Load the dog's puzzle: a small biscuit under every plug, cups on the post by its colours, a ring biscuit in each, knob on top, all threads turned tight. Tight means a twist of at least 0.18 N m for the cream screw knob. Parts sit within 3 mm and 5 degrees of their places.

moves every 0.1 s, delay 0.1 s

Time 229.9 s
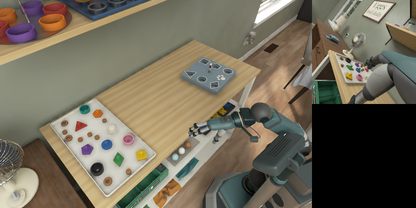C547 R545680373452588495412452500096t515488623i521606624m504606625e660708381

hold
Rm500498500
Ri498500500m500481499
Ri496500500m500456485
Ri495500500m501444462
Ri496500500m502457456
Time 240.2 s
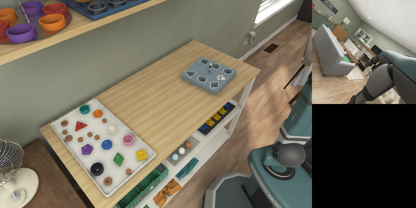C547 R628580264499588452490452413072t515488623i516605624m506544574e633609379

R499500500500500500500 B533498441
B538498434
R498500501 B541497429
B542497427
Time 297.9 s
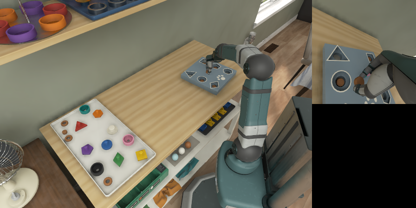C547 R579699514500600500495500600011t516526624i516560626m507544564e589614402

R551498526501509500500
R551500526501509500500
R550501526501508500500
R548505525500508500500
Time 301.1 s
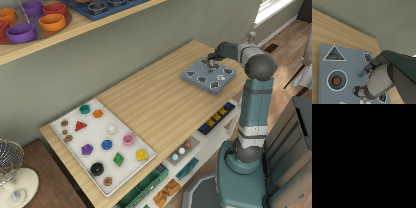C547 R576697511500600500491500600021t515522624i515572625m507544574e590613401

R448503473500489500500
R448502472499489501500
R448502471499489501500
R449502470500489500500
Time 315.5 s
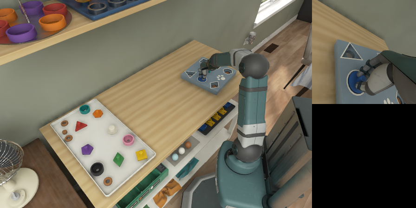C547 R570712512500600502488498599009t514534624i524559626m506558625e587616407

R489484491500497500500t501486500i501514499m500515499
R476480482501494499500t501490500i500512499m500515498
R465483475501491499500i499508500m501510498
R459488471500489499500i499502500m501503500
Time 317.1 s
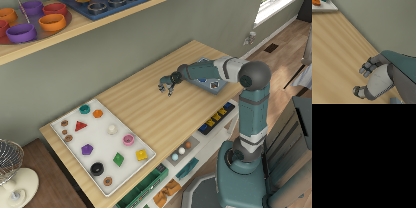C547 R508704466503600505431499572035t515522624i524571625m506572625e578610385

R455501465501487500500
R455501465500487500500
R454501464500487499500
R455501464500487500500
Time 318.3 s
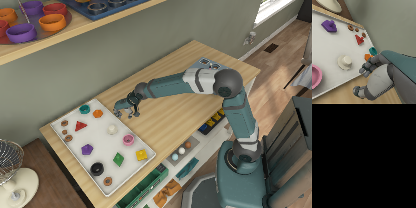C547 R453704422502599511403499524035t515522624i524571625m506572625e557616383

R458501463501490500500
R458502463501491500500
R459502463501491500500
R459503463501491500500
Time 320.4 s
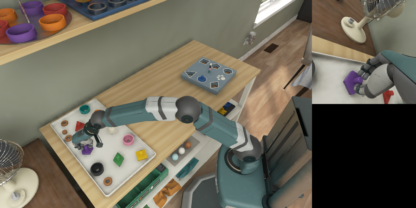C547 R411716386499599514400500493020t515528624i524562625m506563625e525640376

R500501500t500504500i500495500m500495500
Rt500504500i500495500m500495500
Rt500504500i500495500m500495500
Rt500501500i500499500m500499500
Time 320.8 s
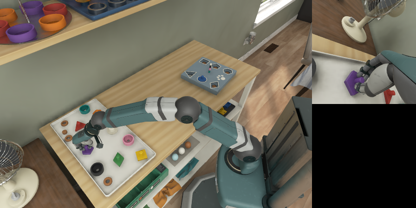C547 R411717386499599514400500493011t515531624i524557626m506557626e525640376

Rt500504499i499498499m500498499
Rt501508497i499497498m500497497
hold
R500500501497504500500t501509498i499495499m500495498
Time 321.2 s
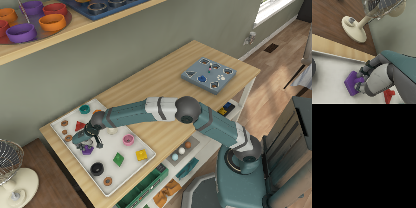C547 R411717386499599514400500493009t515532624i524556626m507556626e525640376

R500500501494509500500i499495499
R500500501492511500500
R500500502492511500500
R500500502492511500500
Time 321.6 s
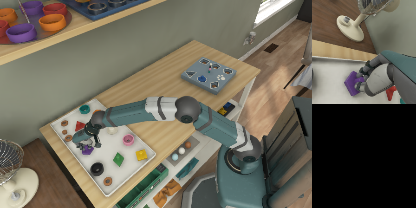C547 R411717386500600506400499503009t515532624i524555626m507556625e524640376

R500500502492511501500
R500500502492511502500
R501499501493510501500
R501497500498503500500
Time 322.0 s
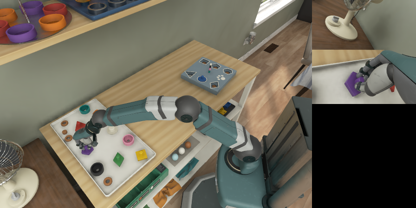C547 R411716386498600495402499520008t515532624i524555626m507555625e525640377

R500493499504495499500
R499488499506491499500
R499485499506491499500
R500489499504494499500
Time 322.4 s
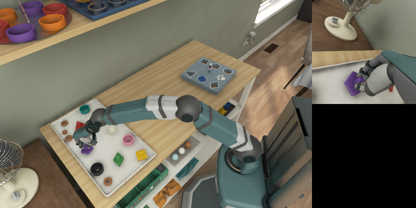C547 R411714386499600497401500517008t515532624i524555626m507555625e525639376

hold
hold
hold
R505490504500501501500
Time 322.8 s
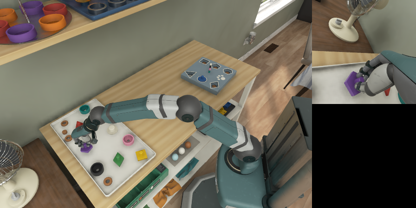C547 R411711386500600500401500512008t515532624i524555626m507555625e525639376

R512480510500502501500
R524477520500504500500
R533480529500505500500
R539485534500506500500
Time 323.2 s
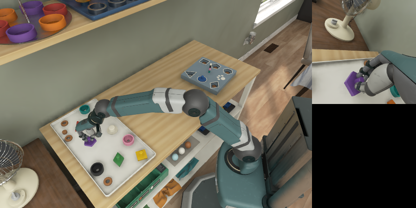C547 R418704392499600500401499516008t515532624i524555626m507555625e531633377

R542489536500507500500
R543493537500508499500
R543495538500508499500
R543496538500508499500
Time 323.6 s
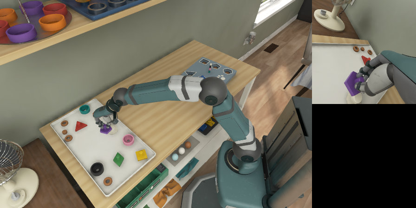C547 R436699407499600500404499527008t515532624i524555626m507555625e545622380

R543496538500509500500
R543496539500509500500
R544497539500509499500
R543497539500510499500
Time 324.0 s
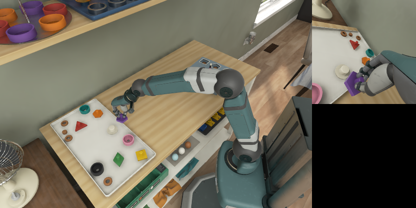C547 R454698423499600501408499539008t515532624i524555626m507555625e558615382

R544496539500510500500
R544496539500510500500
R544497539500511500500
R543497539500511499500
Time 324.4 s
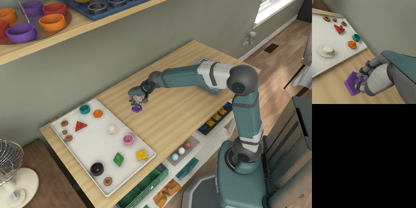C547 R472696439499600501415498553008t515532624i524555626m507555625e568611383

R544497539500511499500
R545496539501512500500
R545496540501512500500
R545496539500512499500
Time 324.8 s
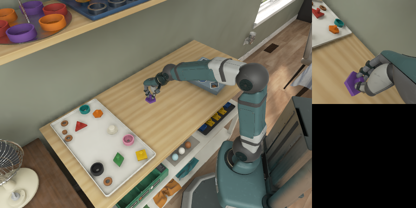C547 R491695454498600501426498567008t515532624i524555626m507555625e575610382

R544497539500512499500
R544497539501512500500
R545496540501512500500
R546496540500512499500
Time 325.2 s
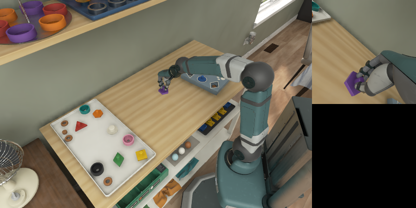C547 R509694470499600502439498579008t515532624i524555626m507555625e580609383

R546497539500512499500
R545497539501512500500
R545496539501512500500
R546496539501511500500
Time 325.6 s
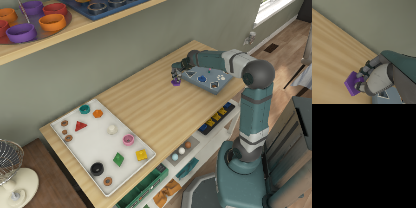C547 R527692486499600502454498589008t515532624i524555626m507555625e582609387

R546497539500511499500m499497499
R545496539500511500500
R545497539501511500500
R546497538501510500500
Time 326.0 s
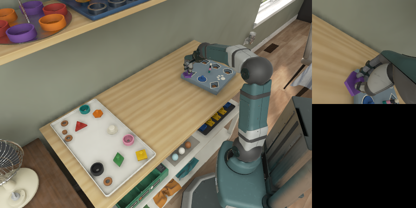C547 R546691502500600502470498595008t515532624i524556626m506556626e583611393

R546496538501509499500
R545497538501509499500
R545497538501509500500
R545497537501509500500
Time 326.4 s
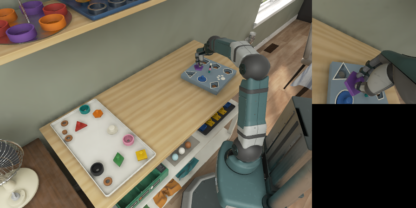C547 R564689518500600502483498599008t515532624i524556626m506556626e586614403

R545497537501508500500
R545497537500508500500
R545498537500507500500
R543504535501507499500
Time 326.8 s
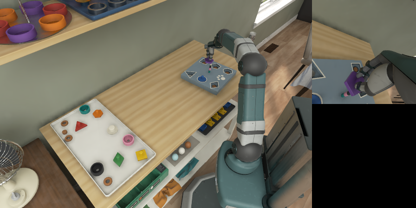C547 R583688534501600502496498600008t515532624i524556626m506556626e589621415

R540513533501506500500
R530528524501504500500
R519540515501503500500
R509538506
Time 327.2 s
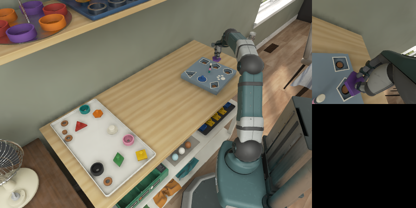C547 R597697546501600502504498600008t515532624i524556626m506556626e594631428

R503529501
R500515499
hold
R500500500
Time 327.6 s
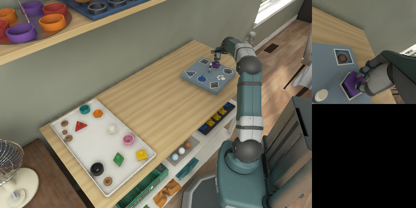C547 R599707547501600503505497600008t515532624i524556626m506556626e595634431

hold
hold
R500502499502498499500
R500504498504497498500
R500506498503498498500
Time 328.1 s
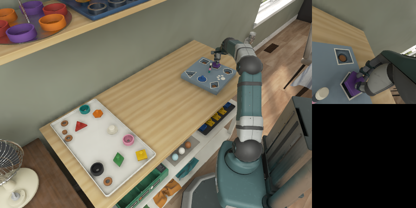C547 R599708547502600505503495600008t515532624i524556626m506556626e595634431

R500507499
R500509500499501501500
R500511501497502502500
R500513502494502502500
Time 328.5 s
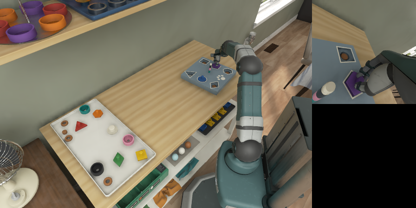C547 R598710547503600506503494600008t516532624i524556626m506555625e595634430

R501514502492503503500
R500512502492502502500
R500514501493501501500
R500514499499500500500m500497499
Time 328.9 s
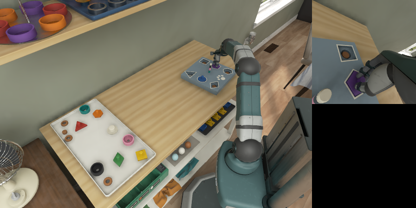C547 R599712548500600497506503600008t514531625i524555625m506554625e596638434

R500514497505500499500
R500514497505500499500
hold
R500514500499500500500
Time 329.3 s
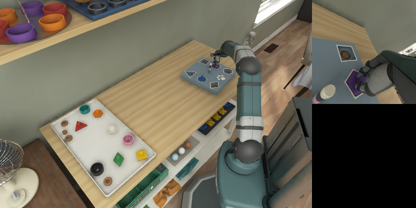C547 R599712547500600503506497600008t515532624i524556626m506555626e595636433

hold
R500513500t501506499i499496499m500497499
R500508500t500502500i500499500m500499500
R500503500t500499500i500501500m500501500
R500502500t500496500i500504500m500503500
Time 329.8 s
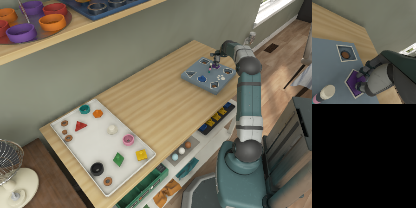C547 R599712547500600502506498600008t514532624i524556626m506555626e595636433

R500500499t500494500i500506500m500505500
R499490499t501485500i501517499m500518499
R497477497t501486500i500515499m500519499
R490465491501499501500t501495500i499510499m500511499
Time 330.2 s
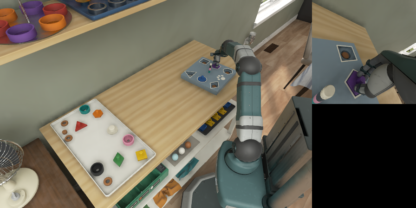C547 R598711547500600502506498600021t514526624i524562626m506562626e595635432

R483459484t500502500i499502500m500502500
R474464476500498502500
R466473470500497502500
R461484466500496502500m500499500
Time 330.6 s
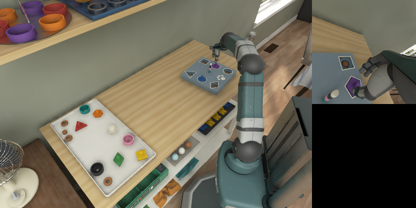C547 R591696541498600503504497600036t515521624i524572625m506572625e593627423

R459491465500496503500
R458498464499496503500
R458502464499496503500
R458504464500495503500
